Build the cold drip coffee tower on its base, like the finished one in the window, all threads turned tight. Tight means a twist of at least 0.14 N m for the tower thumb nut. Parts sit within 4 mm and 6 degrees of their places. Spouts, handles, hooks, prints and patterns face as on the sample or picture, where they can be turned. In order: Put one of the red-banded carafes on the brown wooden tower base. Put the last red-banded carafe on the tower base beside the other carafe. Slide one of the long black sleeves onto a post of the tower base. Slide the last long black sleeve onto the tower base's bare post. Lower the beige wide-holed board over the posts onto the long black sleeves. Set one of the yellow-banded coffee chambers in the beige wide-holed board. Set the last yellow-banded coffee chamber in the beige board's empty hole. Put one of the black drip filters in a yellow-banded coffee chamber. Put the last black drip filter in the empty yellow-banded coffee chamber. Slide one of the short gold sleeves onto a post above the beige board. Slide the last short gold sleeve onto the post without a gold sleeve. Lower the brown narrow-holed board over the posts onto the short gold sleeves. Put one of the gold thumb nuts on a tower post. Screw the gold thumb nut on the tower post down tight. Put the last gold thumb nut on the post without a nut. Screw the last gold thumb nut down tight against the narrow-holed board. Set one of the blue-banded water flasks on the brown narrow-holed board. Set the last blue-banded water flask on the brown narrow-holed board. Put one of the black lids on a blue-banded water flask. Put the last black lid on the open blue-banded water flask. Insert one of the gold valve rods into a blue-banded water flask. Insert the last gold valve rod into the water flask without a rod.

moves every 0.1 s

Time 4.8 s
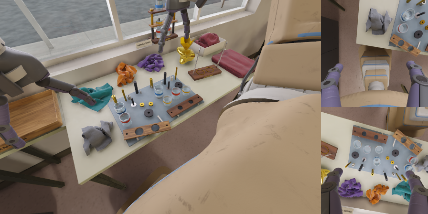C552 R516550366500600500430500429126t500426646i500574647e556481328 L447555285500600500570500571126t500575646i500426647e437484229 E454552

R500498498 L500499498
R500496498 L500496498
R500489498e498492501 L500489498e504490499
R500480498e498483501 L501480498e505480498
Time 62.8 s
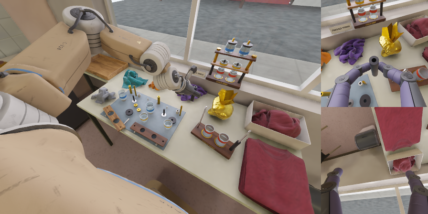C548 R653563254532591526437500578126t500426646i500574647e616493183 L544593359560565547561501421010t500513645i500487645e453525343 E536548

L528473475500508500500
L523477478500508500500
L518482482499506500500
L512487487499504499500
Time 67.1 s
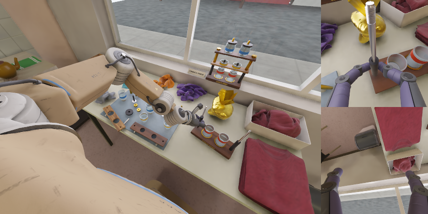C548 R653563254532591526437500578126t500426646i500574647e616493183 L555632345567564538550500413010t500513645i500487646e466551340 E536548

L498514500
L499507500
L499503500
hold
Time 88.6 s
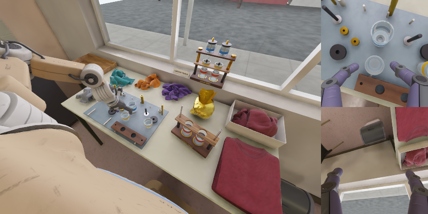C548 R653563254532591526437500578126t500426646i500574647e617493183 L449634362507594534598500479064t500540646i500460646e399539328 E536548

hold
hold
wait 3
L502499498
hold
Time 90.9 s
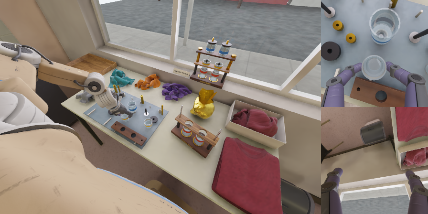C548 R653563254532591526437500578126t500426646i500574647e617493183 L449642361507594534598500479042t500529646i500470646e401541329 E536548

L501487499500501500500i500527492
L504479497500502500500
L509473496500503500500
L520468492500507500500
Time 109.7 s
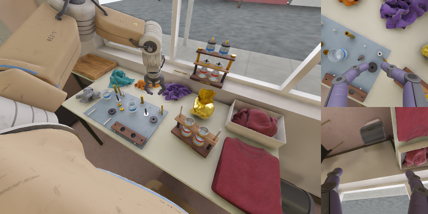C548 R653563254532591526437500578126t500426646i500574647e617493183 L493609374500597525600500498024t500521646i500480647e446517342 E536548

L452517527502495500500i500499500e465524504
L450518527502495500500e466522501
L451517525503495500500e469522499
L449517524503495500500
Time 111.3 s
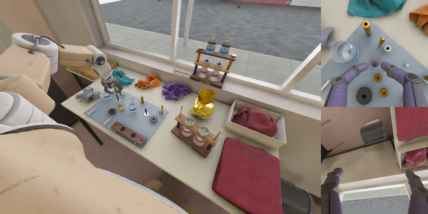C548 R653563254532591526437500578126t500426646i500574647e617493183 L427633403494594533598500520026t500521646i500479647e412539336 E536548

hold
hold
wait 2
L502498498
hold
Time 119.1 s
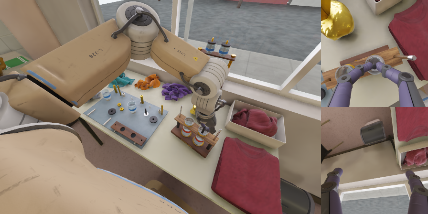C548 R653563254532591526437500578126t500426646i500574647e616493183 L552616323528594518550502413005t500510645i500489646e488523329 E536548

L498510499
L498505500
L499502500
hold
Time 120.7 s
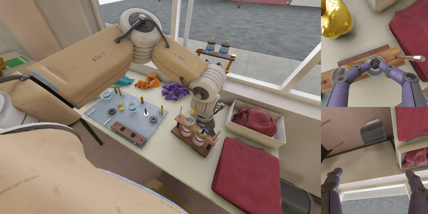C548 R653563254532591526437500578126t500426646i500574647e616493183 L552619323528594518550502413018t500518645i500483646e489525329 E536548

L495481501500499500500t500507502i500491502
L488473503500497500500t500503500i500497500
L477475507500494500500t500500499i500500499
L465484512500490500500i500502499
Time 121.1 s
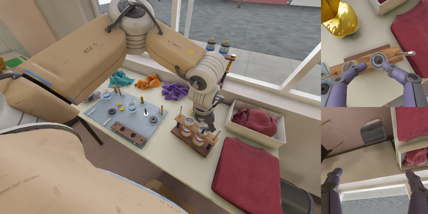C548 R653563254532591526437500578126t500426646i500574647e616493183 L547610325528594519554502416029t500523646i500478647e484519331 E536548

L456497517500487500500
L452507521500486500500t500499500
L451513523499485500500
L451516525499485500500
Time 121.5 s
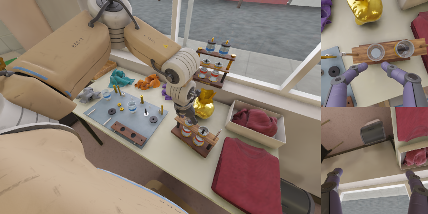C548 R653563254532591526437500578126t500426646i500574647e616493183 L529612334524594524569501428027t500522646i500478646e470520338 E536548

L452516526500485500500e467510512
L453517527500485500500e466510510
L455517528500485500500
L456517530500485500500
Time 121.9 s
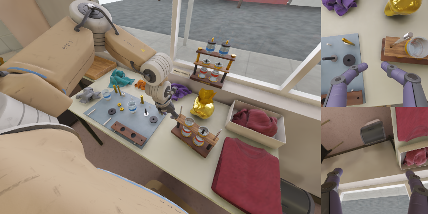C548 R653563254532591526437500578126t500426646i500574647e617493183 L510619345519594528583500444027t500521646i500479646e455524343 E536548

L456517532500485500500
L457517533500485500500
L461515532501486500500e467517500
L462515532501487500500e469517499
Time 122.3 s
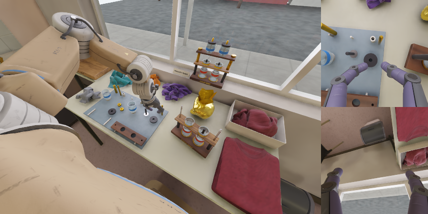C548 R653563254532591526437500578126t500426646i500574647e617493183 L492627359512594531593500463026t500521646i500479646e439531344 E536548

L468512529501489500500e476513499
L473510526500490500500
L480507518500493500500
L487504512501495500500
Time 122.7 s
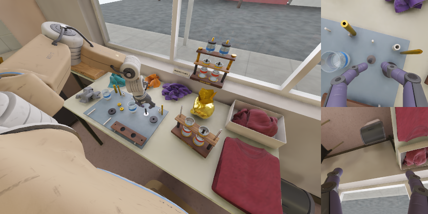C548 R653563254532591526437500578126t500426646i500574647e617493183 L481631370508594533597500477026t500521646i500479646e430535343 E536548

L492502506
L496500503
hold
hold
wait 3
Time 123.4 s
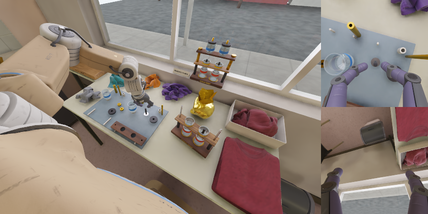C548 R653563254532591526437500578126t500426646i500574647e617493183 L479632372507594534598500479026t500521646i500479646e429535343 E536548

L501498498
L502498498
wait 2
L499499499
hold
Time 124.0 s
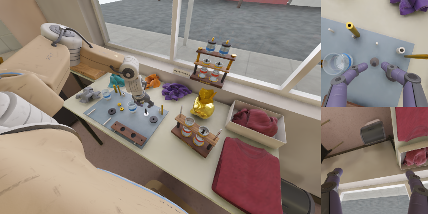C548 R653563254532591526437500578126t500426646i500574647e617493183 L479632372507594534598500479026t500521646i500479646e430535343 E536548

L499502499
L499506500
L499510500
L499512500t500496500i500504500
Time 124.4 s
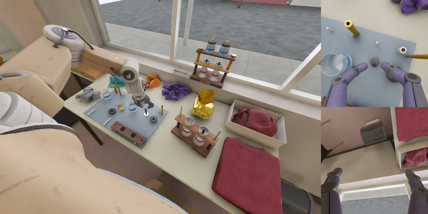C548 R653563254532591526437500578126t500426646i500574647e617493183 L479635372507594534598500479026t500521646i500479646e430537343 E536548

L499511499
L499507499t500496500i500504500
L500503499t500496500i500504500
L500501499t500496500i500504500
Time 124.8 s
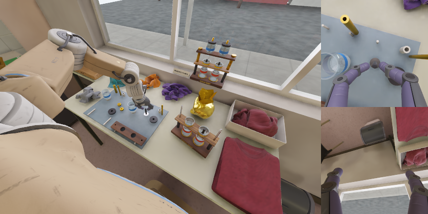C548 R653563254532591526437500578126t500426646i500574647e617493183 L479639372507594534598500479017t500517646i500483646e431539343 E536548

Lt500496500i500504500
Lt500496500i500504500
Lt500496500i500504500
Lt500496500i500504500
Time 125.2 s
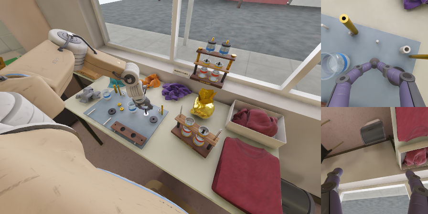C548 R653563254532591526437500578126t500426646i500574647e617493183 L479639372507594534598500479008t500512646i500487647e431539343 E536548

Lt500499499i500502499
Lt500493497i500511495
Lt500487493i500520490
Lt500485493i500522489
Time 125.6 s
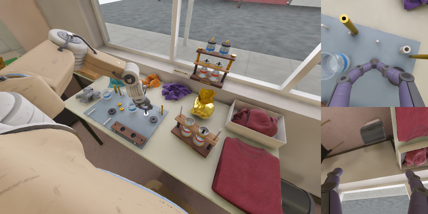C548 R653563254532591526437500578126t500426646i500574647e617493183 L479639372507594534598500479005t500510645i500489646e431539343 E536548

L500496499t500485493i500522489
L500491499
L501484499
L504476498
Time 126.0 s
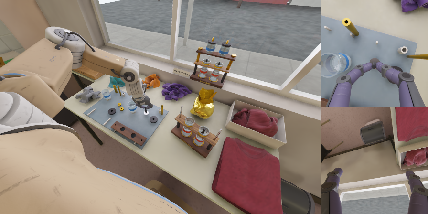C548 R653563254532591526437500578126t500426646i500574647e617493183 L480635372507594534598500479005t500510645i500489646e430537343 E536548

L509467495
L516461492500501500500
L524458488500503500500e517475501
L532456485500503500500
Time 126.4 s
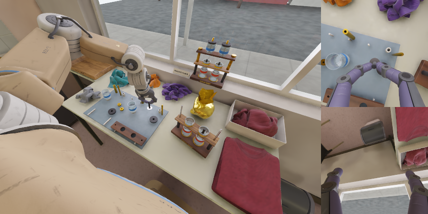C548 R653563254532591526437500578126t500426646i500574647e617493183 L487619368509594534597500476005t500510645i500489646e433530343 E536548

L536457482500503501500
L538458480499504501500
L538458480499504500500e535470494
L537458479500504500500e536464489
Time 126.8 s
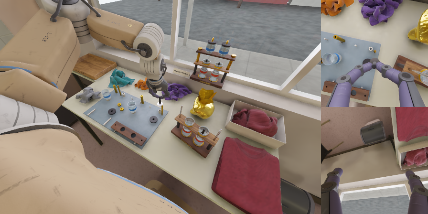C548 R653563254532591526437500578126t500426646i500574647e617493183 L503602360510594533596500471005t500510645i500489646e446518342 E536548

L535459479500503500500e535461484
L535460477500503500500e534464481
L537462475500504500500e534466477
L539469473500505500500e536473476
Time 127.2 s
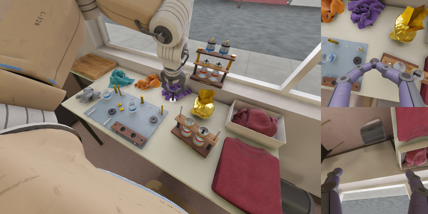C548 R653563254532591526437500578126t500426646i500574647e617493183 L519586351511594533594500466005t500510645i500489646e460502334 E536548

L539482472499505500500e537486479
L538501472499504500500
L531520475500503500500
L523535481500503499500
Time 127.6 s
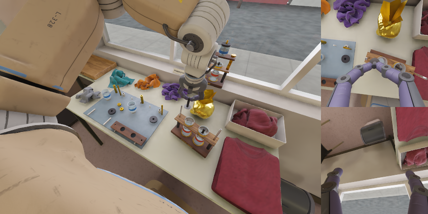C548 R653563254532591526437500578126t500426646i500574647e616493183 L534589340512594532592501461005t500510645i500489646e475500327 E536548

L514541487
L508538492500501499500
L504530495
L502520497
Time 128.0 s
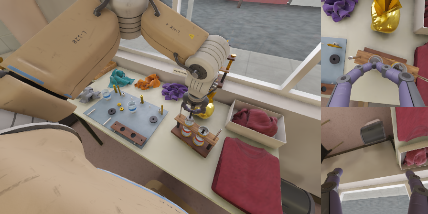C548 R653563254532591526437500578126t500426646i500574647e616493183 L537604336513594531592501460005t500510645i500489646e483510328 E536548

L500512498
hold
L498500499
hold
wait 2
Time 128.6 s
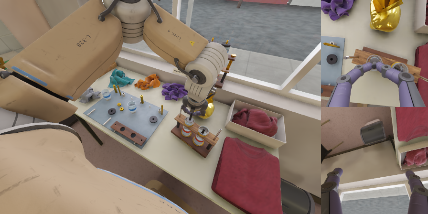C548 R653563254532591526437500578126t500426646i500574647e616493183 L538606336514594531592500460005t500510645i500489646e485512328 E536548

hold
L497499501
hold
hold
hold
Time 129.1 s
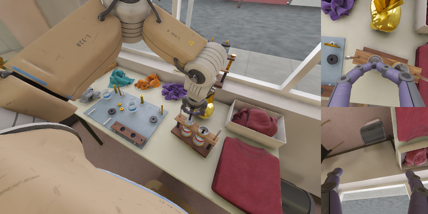C548 R653563254532591526437500578126t500426646i500574647e616493183 L537606336514594531592500460005t500510645i500489646e484512328 E536548

L499502499
L499505499501501501500
L500508499
L500510499
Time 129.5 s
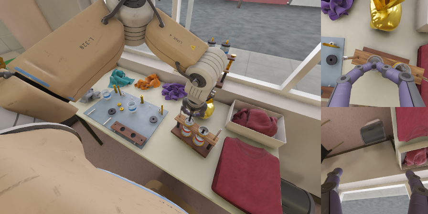C548 R653563254532591526437500578126t500426646i500574647e616493183 L538609336513594532591502459005t500510645i500489646e486514328 E536548

L499510499
L498510500
L498512500
L499515500
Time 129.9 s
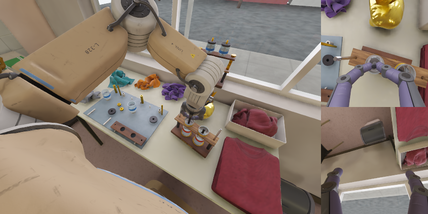C548 R653563254532591526437500578126t500426646i500574647e616493183 L538615336513594532591502459005t500510645i500489646e487518328 E536548

L499513499
L498510499
L498505500
hold
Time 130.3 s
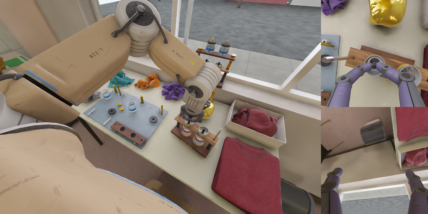C548 R653563254532591526437500578126t500426646i500574647e616493183 L538619336513594532591502459005t500510645i500489646e488521329 E536548

L499500499
hold
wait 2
Lt500493497i500511496
Lt500501500i500501500
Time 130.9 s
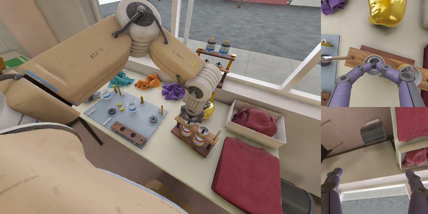C548 R653563254532591526437500578126t500426646i500574647e616493183 L538619336513594532591502459005t500510645i500489646e488521329 E536548

Lt500502500i500498500
Lt500504500i500496500
Lt500506500i500494500
Lt500507500i500494500
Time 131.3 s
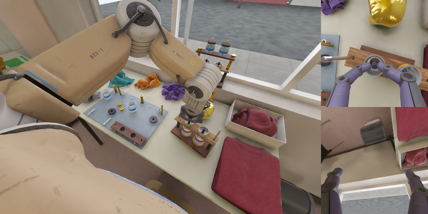C548 R653563254532591526437500578126t500426646i500574647e616493183 L538619336513594532591502459012t500514645i500486646e488521329 E536548

Lt500507501i500496501
Lt500507501i500495501
L498496500i500494502
L498490501t500507502
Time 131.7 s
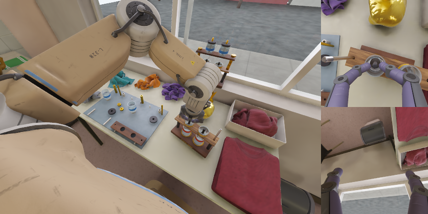C548 R653563254532591526437500578126t500426646i500574647e616493183 L538618336513594532591502459019t500519645i500484646e488521329 E536548

L498479501i500495502
L497467502500499500500t500498500i500505499
L493458507t500497499i500505498
L487455515499499500500t500499499i500501499
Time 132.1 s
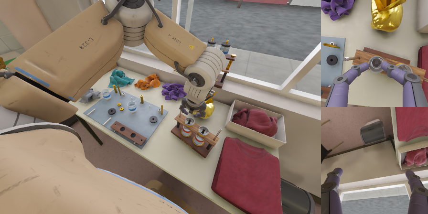C548 R653563254532591526437500578126t500426646i500574647e616493183 L536607338513594532591502460021t500521646i500483646e484513329 E536548

L479462525498498501500t500504500i500494500
L472477533498497501500i500492501
L466495539498496501500
L463509541498496501500
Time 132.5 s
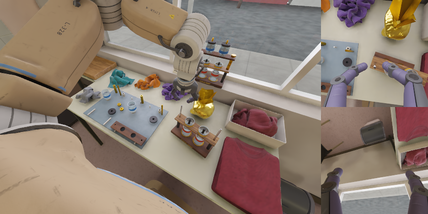C548 R653563254532591526437500578126t500426646i500574647e616493183 L526597351511595530593501463031t500524646i500477646e470507334 E536548

L462518540498496501500t500501500
L463521537498496500500i500499500
L461523537498496500500
L460524536498497500500e473522512
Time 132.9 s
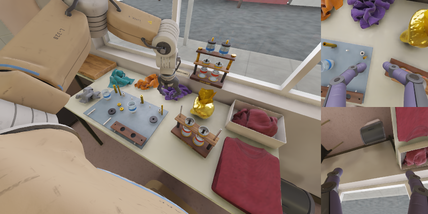C548 R653563254532591526437500578126t500426646i500574647e616493183 L511605367508596527595501468033t500525646i500476647e457514340 E536548

L460524534498497501500e475523510
L460523533498497501500e476525508
L459523533498496500500e476525506
L457523532498496500500e478522504
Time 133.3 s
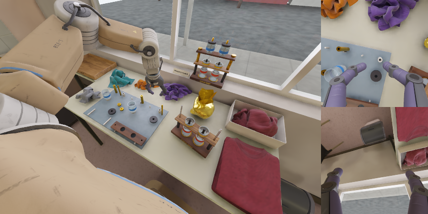C548 R653563254532591526437500578126t500426646i500574647e617493183 L494616381506597524596500473033t500525646i500476647e446524343 E536548

L458522530499497500500e484518502
L459522528499497500500e487522502
L464519523499497500500e490521502
L469515519499497500500
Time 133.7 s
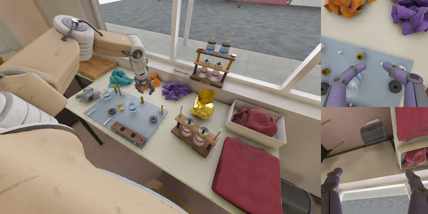C548 R653563254532591526437500578126t500426646i500574647e617493183 L478626393505598521597500477033t500525646i500476647e439532344 E536548

L476512514
L485506509500499500500
L490503504
hold
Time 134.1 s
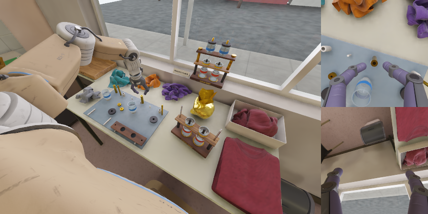C548 R653563254532591526437500578126t500426646i500574647e617493183 L471630398505598520598500479033t500525646i500476647e438535344 E536548

L499499499
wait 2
L500498499
hold
L501498498
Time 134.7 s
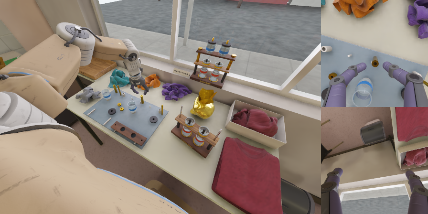C548 R653563254532591526437500578126t500426646i500574647e617493183 L471630398505598520598500479033t500525646i500476647e438535344 E536548

hold
hold
hold
L500502499
L500507499
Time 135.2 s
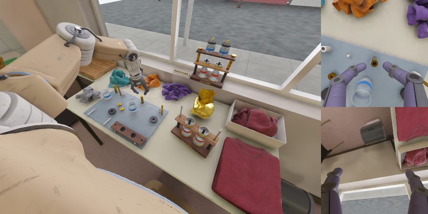C548 R653563254532591526437500578126t500426646i500574647e617493183 L471630398505598520598500479033t500525646i500476647e439536344 E536548

L499514499
L499519498
L500519499
L500516499t500495500i500505500
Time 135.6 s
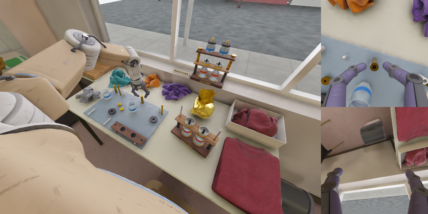C548 R653563254532591526437500578126t500426646i500574647e617493183 L471638398505598520598500479033t500525646i500476647e441540344 E536548

L499511499
L499508498t500495500i500505500
Lt500495500i500505500
L500500499t500495500i500505500
